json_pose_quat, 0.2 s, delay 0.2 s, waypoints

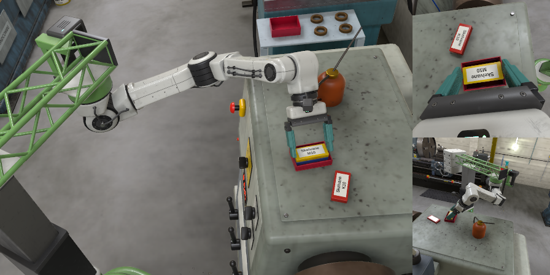R 416 -680 43, -52 -38 -77, -60 80 1, 89. Camera -293 -859 943, 53 39 -75, 48 -87 -11
{"arm": {"position": [0.416, -0.680, 0.043], "rotation": [0.325, 0.296, -0.892, 0.104], "gripper": 0.089}}

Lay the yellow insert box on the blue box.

{"arm": {"position": [0.417, -0.680, 0.043], "rotation": [0.323, 0.299, -0.891, 0.110], "gripper": 0.094}}
